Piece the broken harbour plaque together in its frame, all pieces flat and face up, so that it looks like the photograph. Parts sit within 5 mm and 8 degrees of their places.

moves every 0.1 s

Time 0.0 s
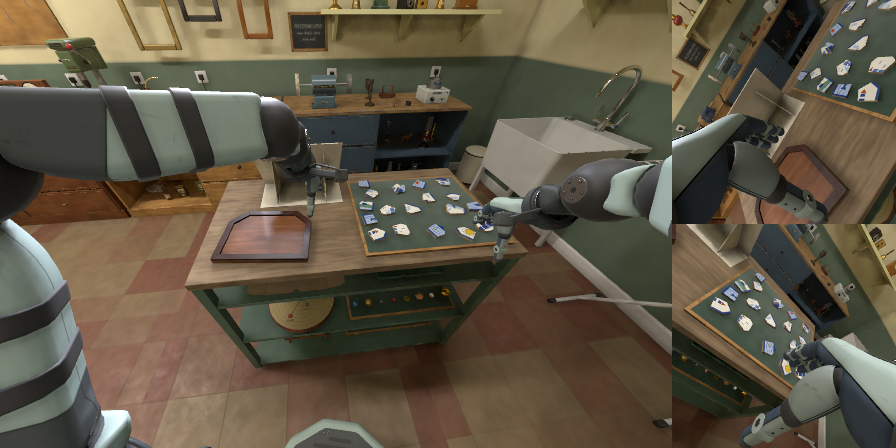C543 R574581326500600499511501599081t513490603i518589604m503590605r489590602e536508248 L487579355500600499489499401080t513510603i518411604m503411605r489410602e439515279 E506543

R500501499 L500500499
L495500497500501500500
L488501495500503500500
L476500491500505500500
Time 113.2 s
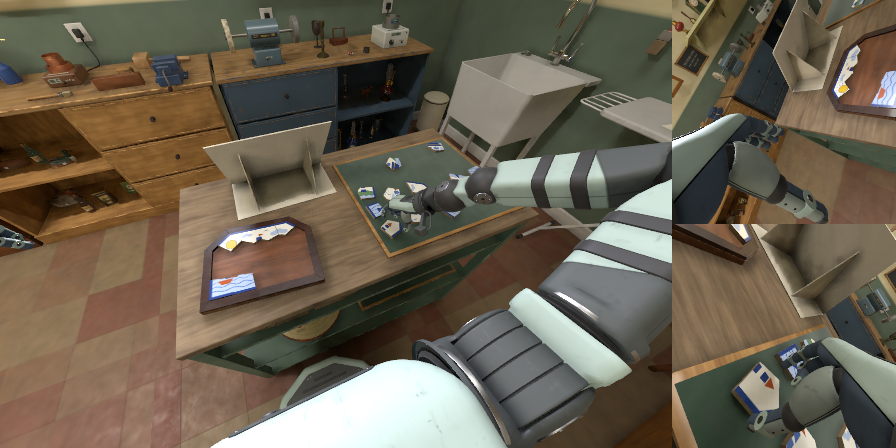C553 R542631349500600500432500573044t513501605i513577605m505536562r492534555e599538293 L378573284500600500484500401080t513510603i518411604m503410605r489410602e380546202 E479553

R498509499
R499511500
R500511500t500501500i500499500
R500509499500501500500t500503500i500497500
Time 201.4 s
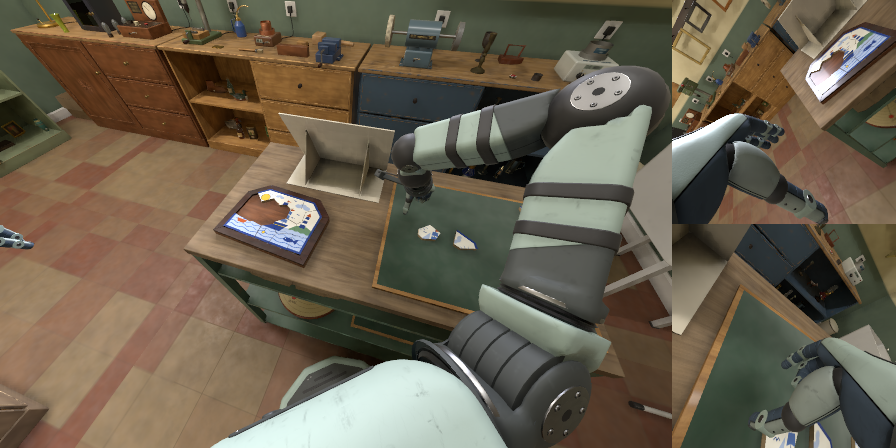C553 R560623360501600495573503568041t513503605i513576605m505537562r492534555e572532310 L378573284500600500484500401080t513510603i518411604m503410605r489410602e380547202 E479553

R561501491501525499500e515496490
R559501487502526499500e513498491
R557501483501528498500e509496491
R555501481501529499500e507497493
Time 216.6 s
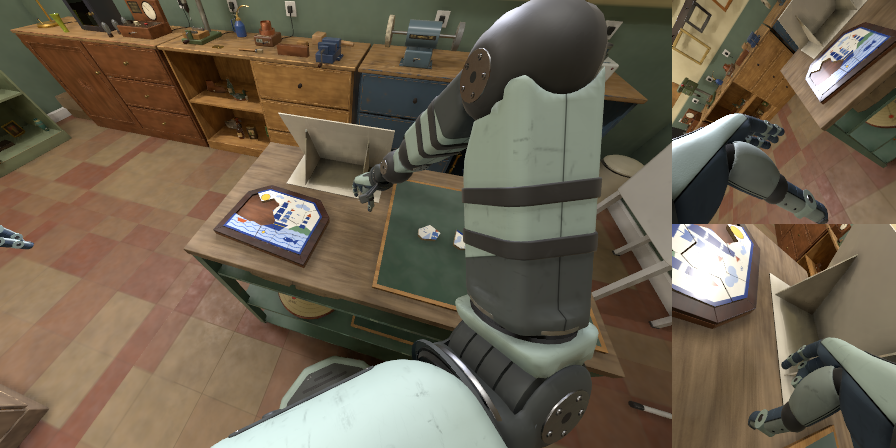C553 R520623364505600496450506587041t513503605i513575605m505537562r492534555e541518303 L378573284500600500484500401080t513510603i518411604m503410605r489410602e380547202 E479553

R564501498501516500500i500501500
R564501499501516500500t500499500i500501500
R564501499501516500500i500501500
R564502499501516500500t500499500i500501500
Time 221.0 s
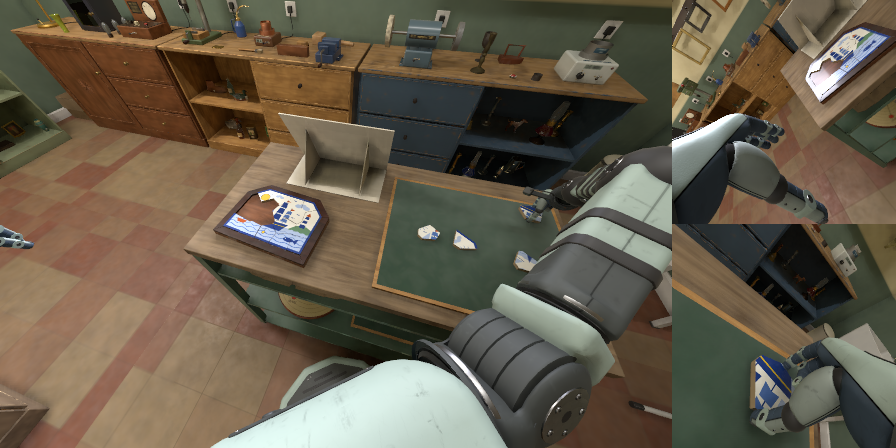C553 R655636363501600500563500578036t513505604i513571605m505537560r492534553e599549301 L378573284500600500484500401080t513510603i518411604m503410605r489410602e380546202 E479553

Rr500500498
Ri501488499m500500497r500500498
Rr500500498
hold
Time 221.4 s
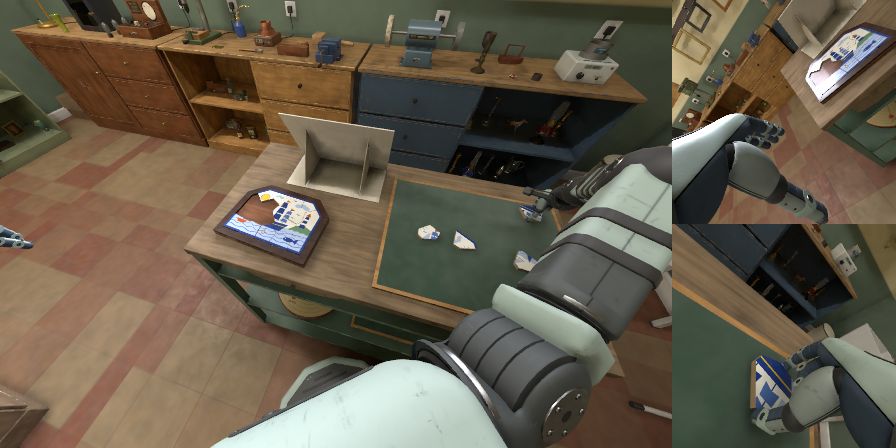C553 R655636363501600500563500578036t512506604i513571605m505537557r492534551e599549301 L378573284500600500484500401080t513510603i518411604m503410605r489410602e380546202 E479553

Rm500500498r500500498
hold
R499500499
Rt501512500m500500498r500501499
R499500499
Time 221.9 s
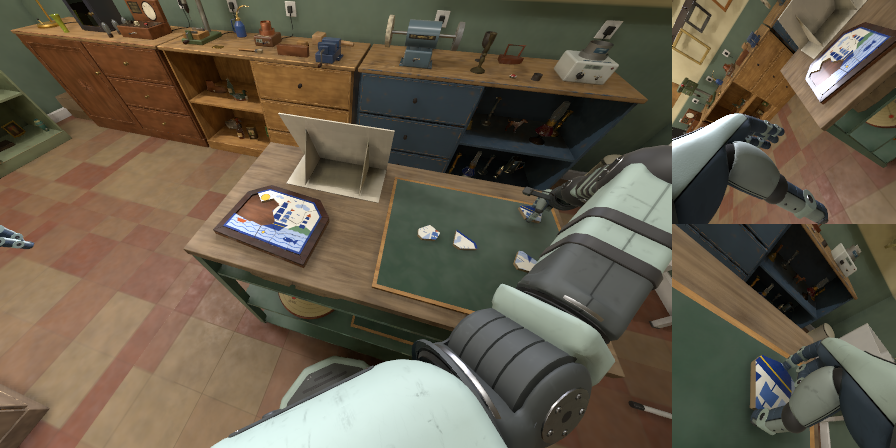C553 R655636363501600500563500578036t512506604i513571605m505537555r492534549e598549301 L378573284500600500484500401080t513510603i518411604m503410605r489410602e380546202 E479553

hold
hold
R501494499m500501499r500501499
R502487499
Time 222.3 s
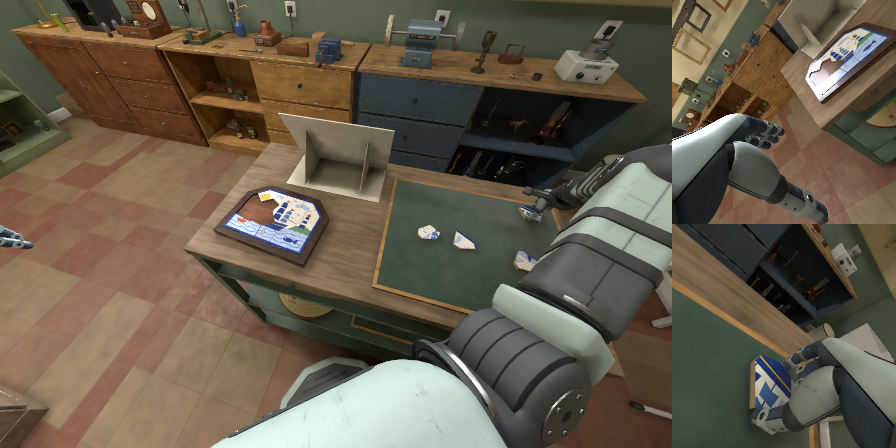C553 R655635363501600500563500578036t513506605i513571605m505537553r492535548e598548301 L378573284500600500484500401080t513510603i518411604m503410605r489410602e380546202 E479553

R502480499
R501476498
R500478499
R500485499
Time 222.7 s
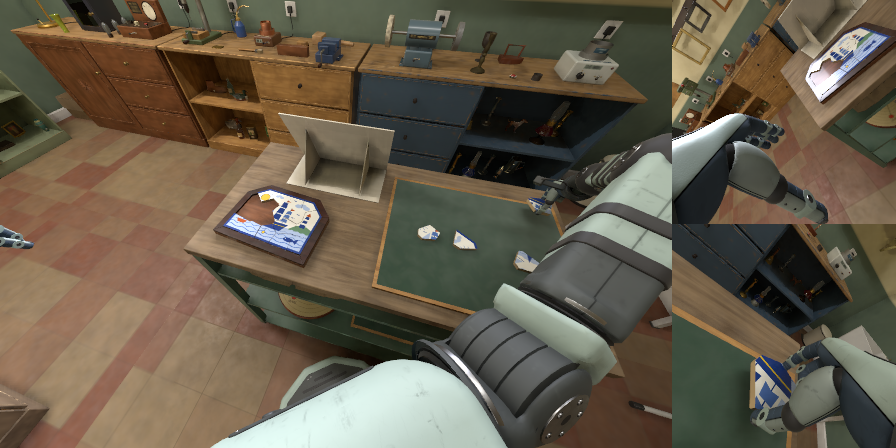C553 R656626363501600500563500578036t513506605i513571605m505538552r492536547e597542300 L378573284500600500484500401080t513510603i518411604m503410605r489410602e380546202 E479553

R500493499
hold
hold
B501501500
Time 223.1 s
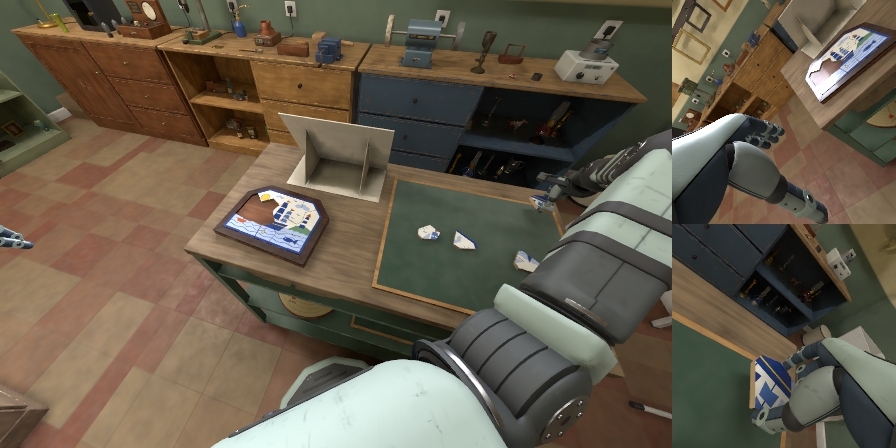C553 R656623363501600500563500578036t513506605i513571605m505538552r492536547e596541299 L378573284500600500484500401080t513510603i518411604m503410605r489410602e380546202 E479553

B505506500
B512517499
B520529499
B527538499
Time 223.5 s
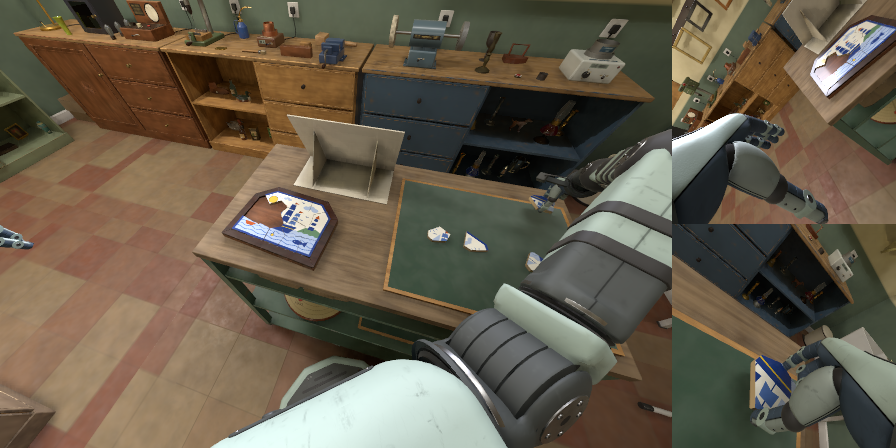C553 R655624363500600500563500578036t513506605i513571605m505538552r492536547e594541300 L377572284499600500484500401080t513510603i518411604m503410605r489410602e379547202 E478553

B532545499
B535548499
B534546499
B530542498
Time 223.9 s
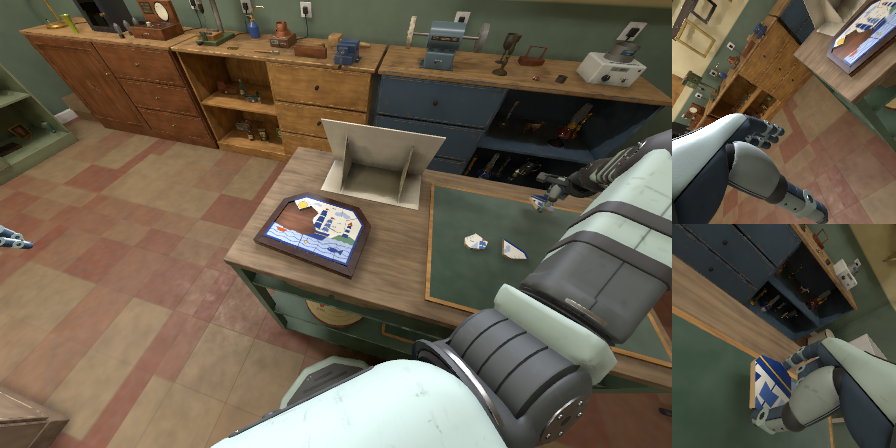C553 R656623363501600500563500578036t513506605i513571605m505538552r492536547e600541298 L378573284500600500484500401080t513510603i518411604m503410605r489410602e384546201 E479553

B525535498
R502500498 B519525499
B510514500
hold
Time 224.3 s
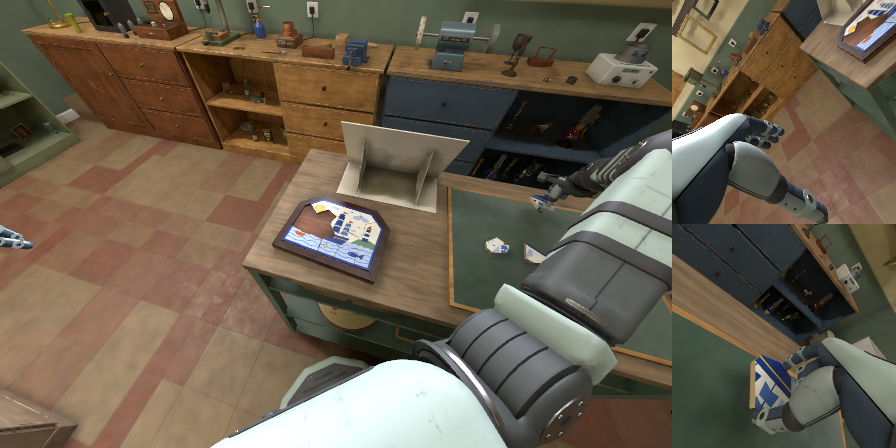C553 R656623363501600500563500578036t513506605i513571605m505538552r492536547e598541299 L378574284500600500484500401080t513510603i518411604m503410605r489410602e382547201 E479553

hold
hold
hold
hold
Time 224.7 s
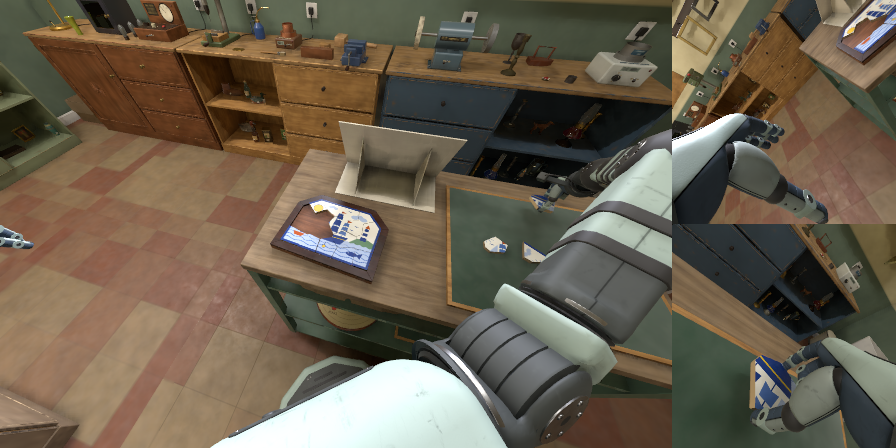C553 R656623363501600500563500578036t513506605i513571605m505538552r492536547e596541299 L378573284500600500484500401080t513510603i518411604m503410605r489410602e380546201 E479553

hold
hold
hold
hold
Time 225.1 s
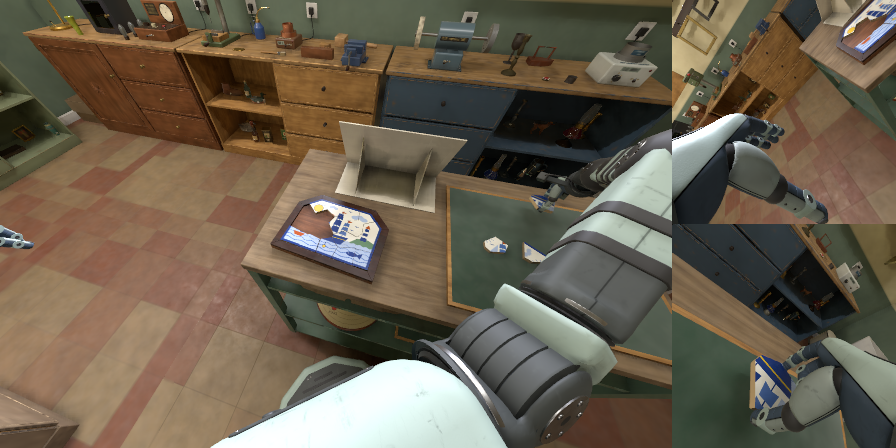C553 R656623363501600500563500578036t513506605i513571605m505538552r492536547e596541299 L378573284500600500484500401080t513510603i518411604m503410605r489410602e380546202 E479553

hold
R492500498500498500500
R482500497500496500500
R470500496499492500500
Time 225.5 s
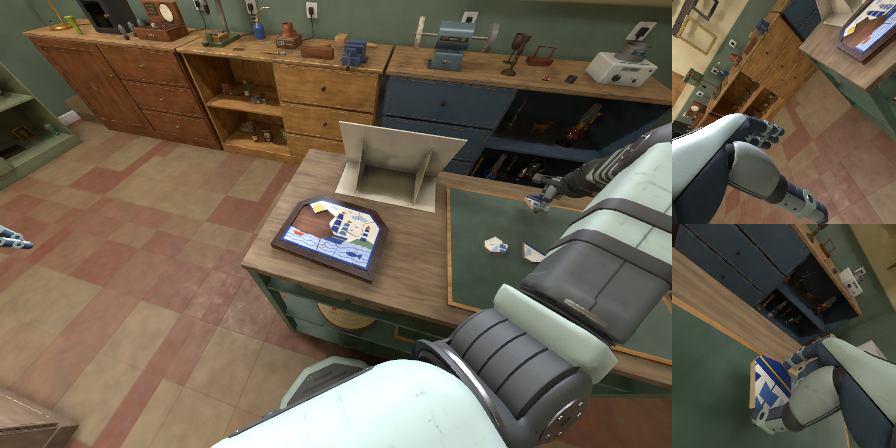C553 R650623362501600500559500581036t513506605i513571605m505538552r492536547e594539299 L378573284500600500484500401080t513510603i518411604m503410605r489410602e380546202 E479553

R458500495499488500500
R447500495499484501500
R441500494499480501500
R439500493499477501500
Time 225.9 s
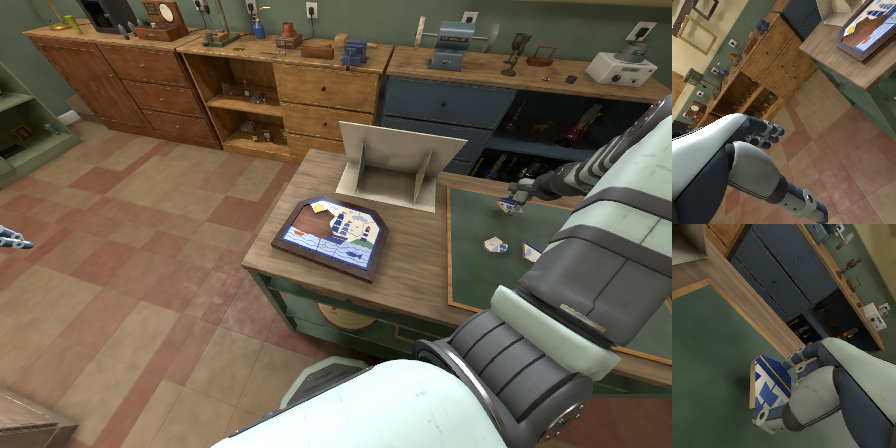C553 R627623360500600498536502593036t513506605i513571605m505538552r492536547e587529298 L378573284500600500484500401080t513510603i518411604m503410605r489410602e380546202 E479553

R440500493498475502500
R442500494499472502500e484488500
R444500495499471502500e483492505
R447501494499470502500e486495505
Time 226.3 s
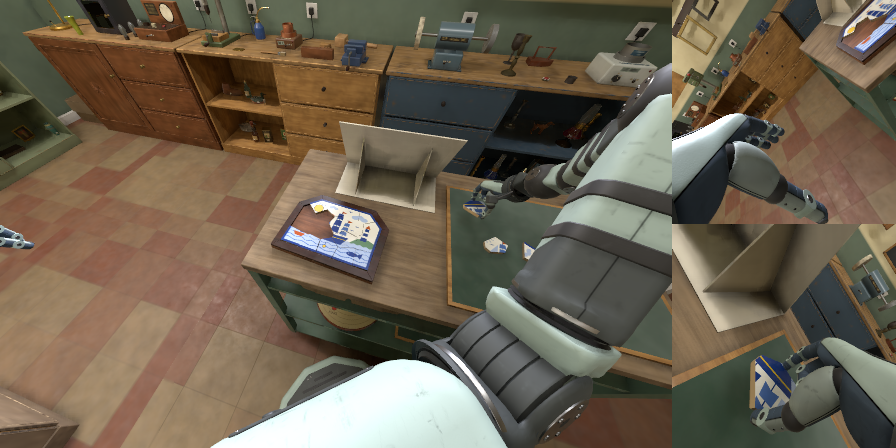C553 R601623358499600496494504600036t513506605i513571605m505538552r492536547e579524299 L378573284500600500484500401080t513510603i518411604m503410605r489410602e380547202 E479553

R448501494499469502500e490497503
R449500494499469502500
R449500495499468503500
R450500495499468503500
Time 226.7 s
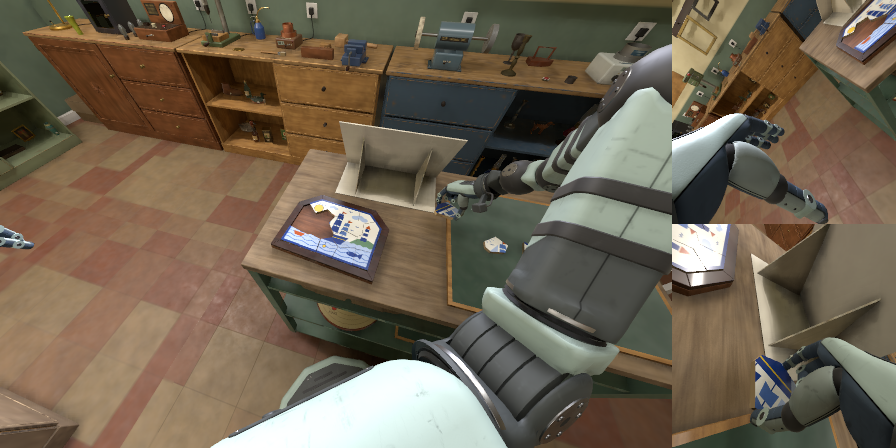C553 R578623356499600494448505586036t513506605i513571605m505538552r492536547e574523301 L378573284500600500484500401080t513510603i518411604m503410605r489410602e380547202 E479553

R451500495500468503500
R452500495500467503500
R453501494500467503500
R453501494500467503500e490507511
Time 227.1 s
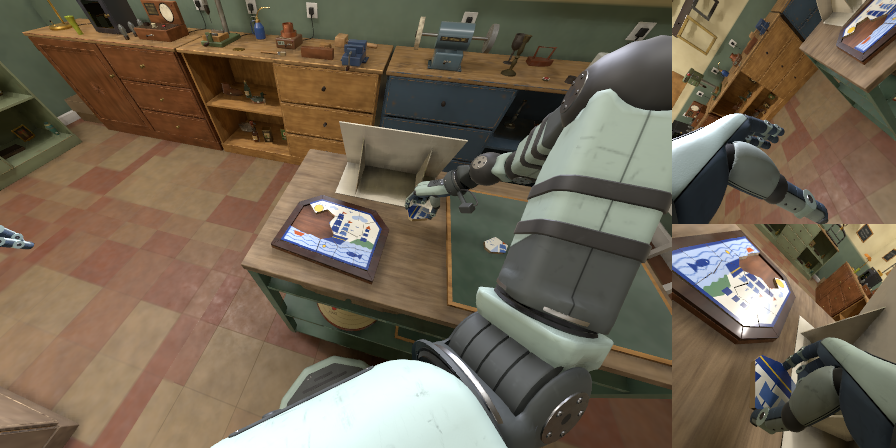C553 R557624354498600493413502550036t513506605i513571605m505538552r492536547e569525305 L378573284500600500484500401080t513510603i518411604m503410605r489410602e380547202 E479553

R453500495500467503500e489509512
R454500495499467503500
R454500495499466503500
R454500495500466504500
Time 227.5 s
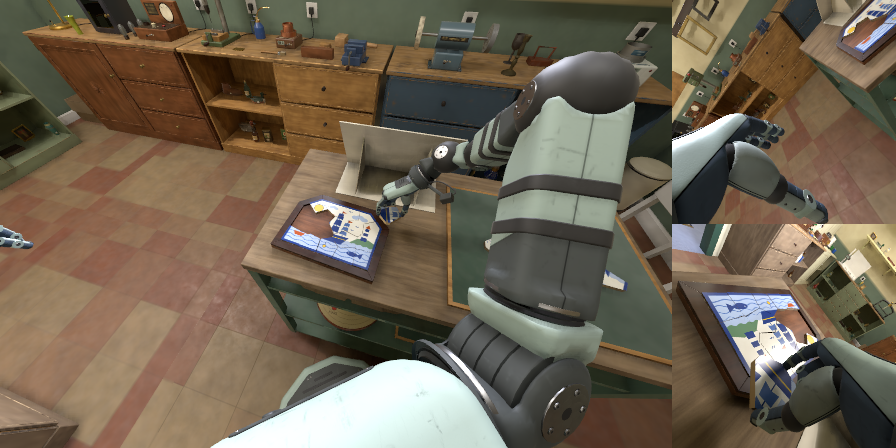C553 R538623352498600490400499507036t513506605i513571605m505538552r492536547e562529312 L378573284500600500484500401080t513510603i518411604m503410605r489410602e380546202 E479553

R455500495500467504500
R456500495500467504500
R456500496501466504500
R456501496501466504500
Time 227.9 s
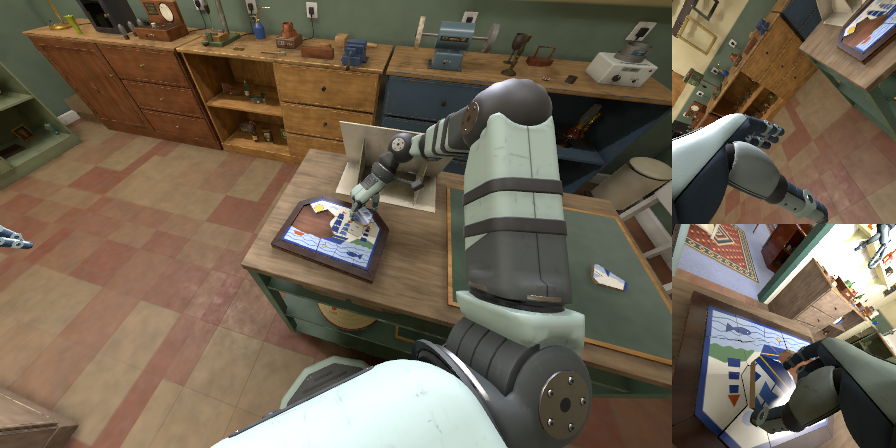C553 R516623350497599489414492450036t513506605i513571605m505538552r492536547e553537319 L378573284500600500484500401080t513510603i518411604m503410605r489410602e380546201 E479553

R456501495500467504500
R456501495500467505500
R457502495500467505500
R462505496501471504500
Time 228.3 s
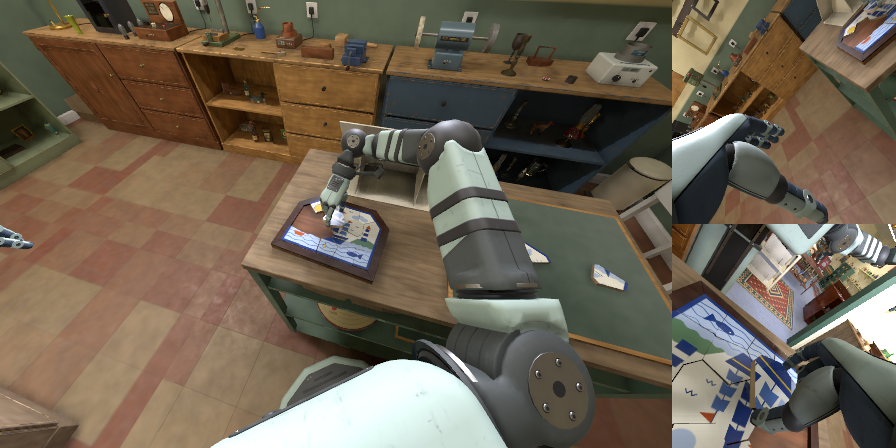C553 R497624348496599487449487415036t513506605i513571605m505538552r492536547e544554326 L378573284500600500484500401080t513510603i518411604m503410605r489410602e381546201 E479553

R469508497501476503500
R480511497500484502500
R490513498500492501500
R497509498
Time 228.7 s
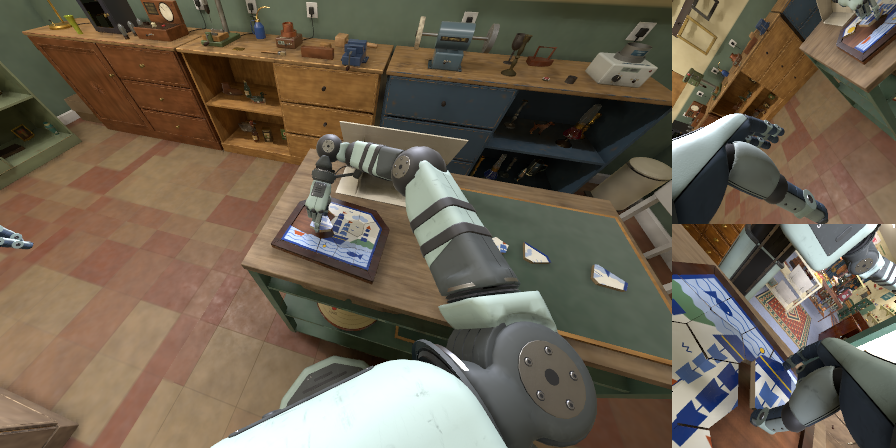C553 R489629347496599487468486406036t513506605i513571605m505538552r492536547e536566327 L378573284500600500484500401080t513510603i518411604m503410605r489410602e381546201 E479553

R500503499
hold
hold
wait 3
R502501499
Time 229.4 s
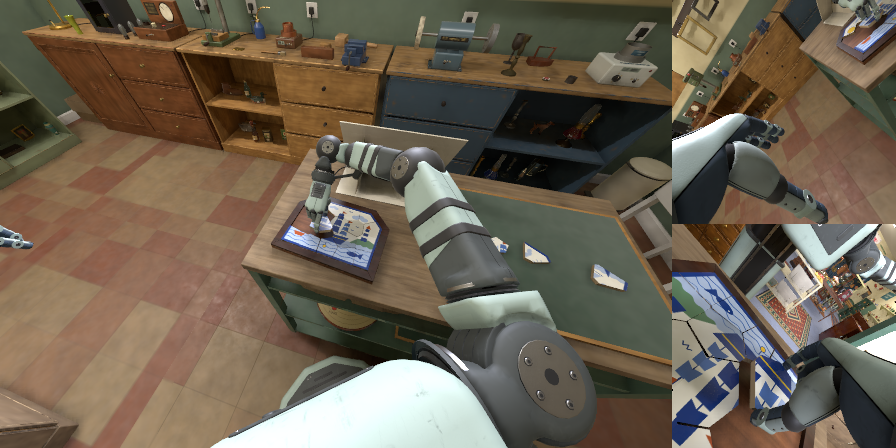C553 R489629348496599487468486406036t513506605i513571605m505538552r492536547e536566327 L378573284500600500484500401080t513510603i518411604m503410605r489410602e381546201 E479553

hold
hold
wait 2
Re500494499
Re500489498
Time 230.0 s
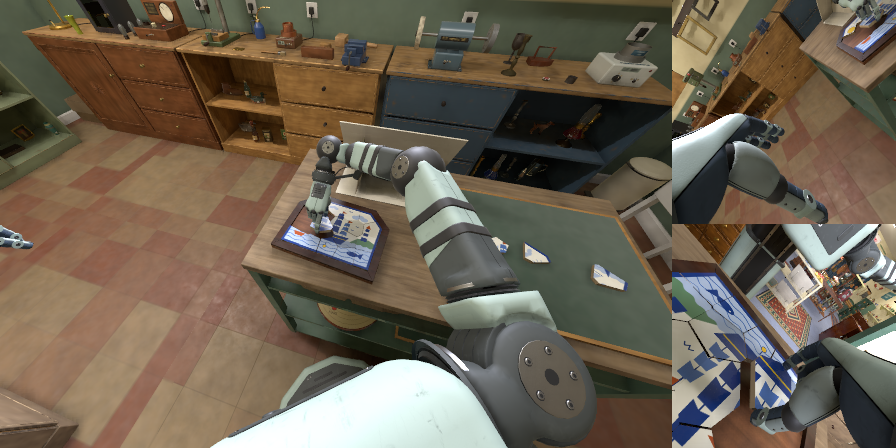C553 R489629348496599487468486406036t513506605i513571605m505538552r492536547e536565327 L378573284500600500484500401080t513510603i518411604m503410605r489410602e381546201 E479553

R500501499499499500500
R500502499497497499500
R501504500
R501506500
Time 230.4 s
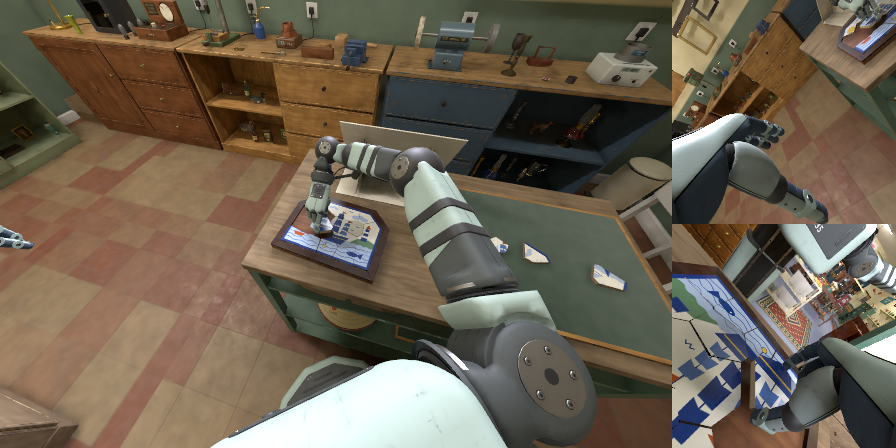C553 R489630348497599484470484406036t513506605i513571605m505538552r492536547e536567327 L378573284500600500484500401080t513510603i518411604m503410605r489410602e381547201 E479553

R501507499500500500500
R500506499
R500506499
R501507498
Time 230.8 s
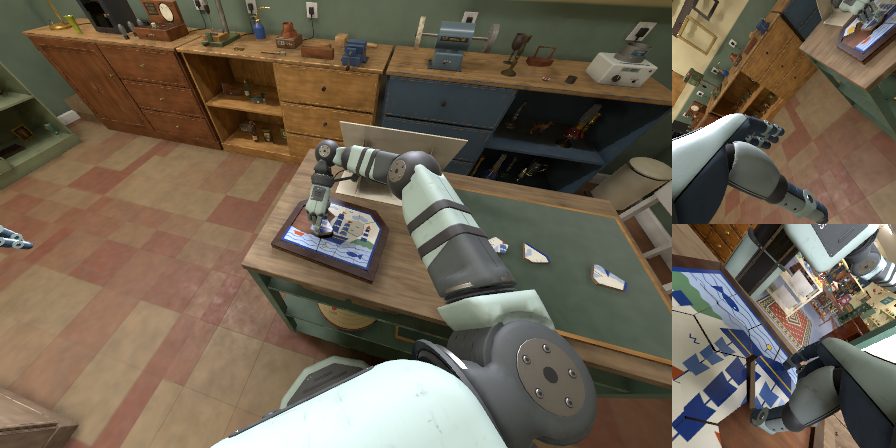C553 R489633348497599484470484406036t513506605i513571605m505538552r492536547e535569327 L378573284500600500484500401080t513510603i518411604m503410605r489410602e381547201 E479553

R503506497
R504503496
R504501497
hold
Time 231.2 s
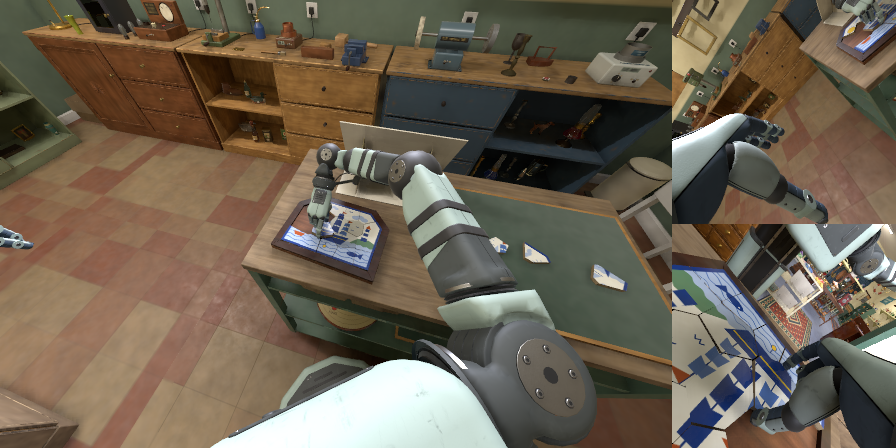C553 R490634346497599484470484406036t513506605i513571605m505538552r492536547e535568327 L378573284500600500484500401080t513510603i518411604m503410605r489410602e381547201 E479553

hold
Rr500501500
Rt500506500i500495500
Rt500499500i500501500r500499500
Rr500499500
Rt500499500
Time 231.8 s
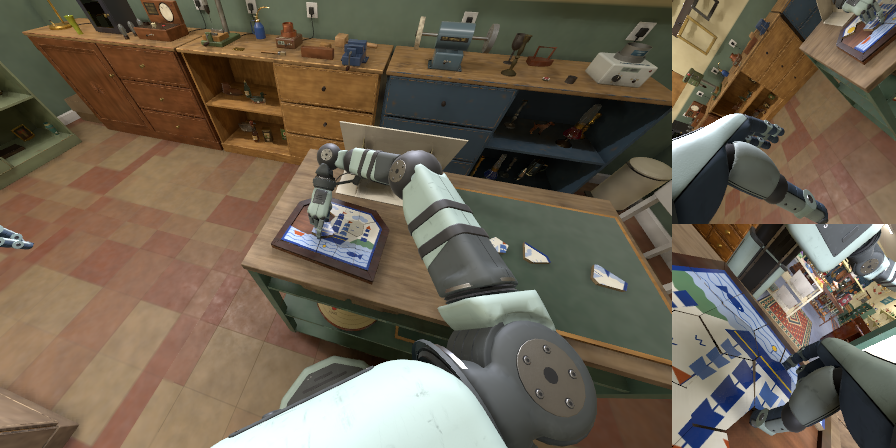C553 R490634346498599484470484406039t513504605i513573605m505538552r492535547e535568327 L378573284500600500484500401080t513510603i518411604m503410605r489410602e381547201 E479553

Rt500499500i500501500
Rt500499500
Rt500496500i500504500
Rt500498500i500504500m500499504r500499503
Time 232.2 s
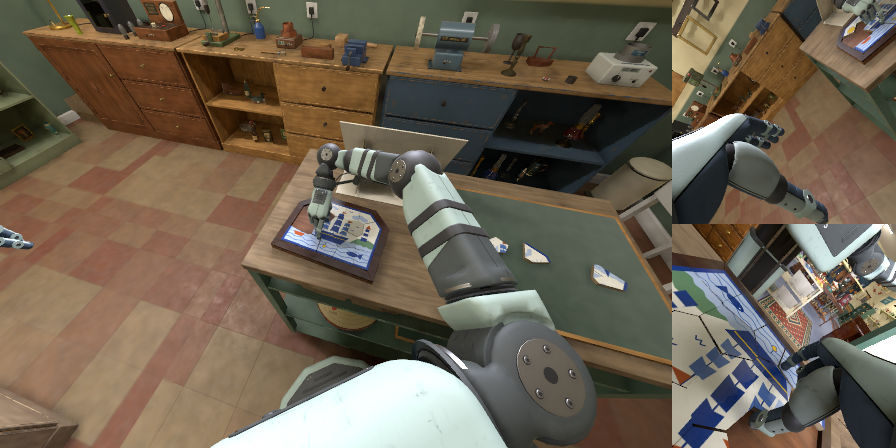C553 R490634346498599484470484406040t513503605i513574605m505538552r492535547e535568327 L378573284500600500484500401080t513510603i518411604m503410605r489410602e381547201 E479553

Rm500500505r500499504
Rm500500505r500499506
Rm500500505r500499505
Rm500499504r500500504
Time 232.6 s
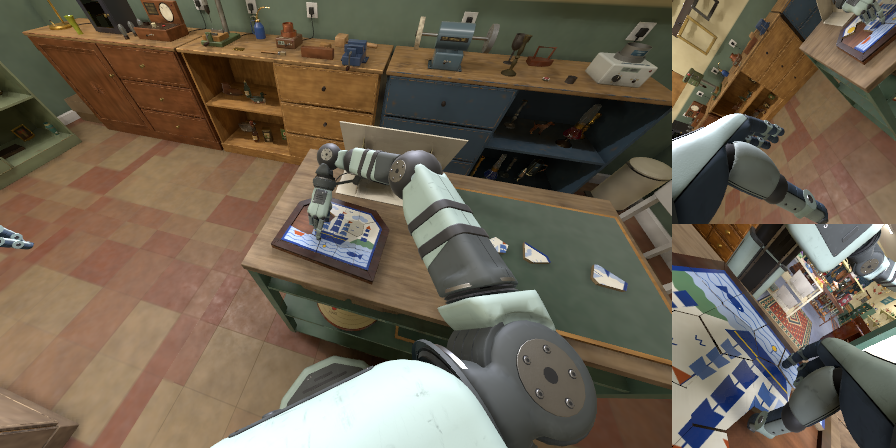C553 R490634346498599484470484406044t513501605i513577605m505537558r492534553e535568327 L378573284500600500484500401080t513510603i518411604m503410605r489410602e381547201 E479553

Rm500499504
hold
hold
R500496498
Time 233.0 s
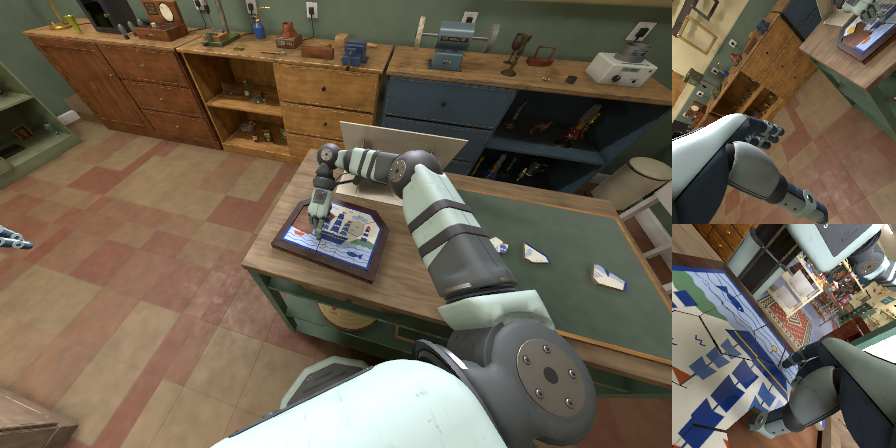C553 R490634346498599484470484406043t513501605i513577605m505536562r492534555e535568327 L378573284500600500484500401080t513510603i518411604m503410605r489410602e381547201 E479553

R500488498501500500500
R508481499503504499500e508472498
R518476500504512498500
R530480501503521498500
